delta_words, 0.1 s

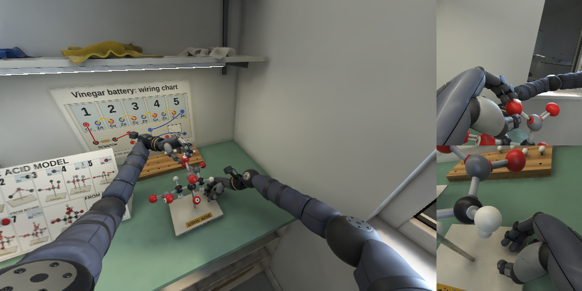R -44 555 429, -64 68 -36, -36 15 92, 21, tips 15 28 124, 24 65 125, 6 63 125, -10 41 66, -22 39 60. L -134 347 447, 60 37 -71, -75 56 -34, 22, tips 15 -29 124, 24 -66 126, 7 -66 125, -10 -43 56, -22 -42 51. Base. Head 22 33. Camera 591, 0 55 84, 100 0 0

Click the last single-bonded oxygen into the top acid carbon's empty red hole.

R right 2 down 20 near 6 tipnear 2 ccw 1 tipright 1 open 6t500500500i500500500m496512505r500500500l500500500 L right 2 down 3 near 1 tipaway 0 close 15t501492498i499504499m500504499r500501500l500500500 B500500500 E499500
